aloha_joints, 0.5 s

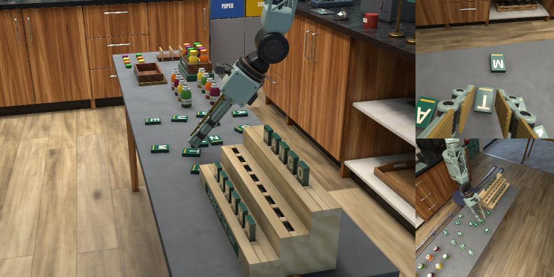R joints 40 55 114 -29 -28 9, 753 -511 64, 58 -19 -79, -32 -95 -1, 40. Torso joints 226. Camera 1034 858 642, -20 -90 -39, -97 23 -2
[0.702, 0.967, 1.989, -0.515, -0.486, 0.160, 0.23, 0.226]

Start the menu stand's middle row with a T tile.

[0.703, 0.972, 1.992, -0.492, -0.503, 0.136, 0.23, 0.226]
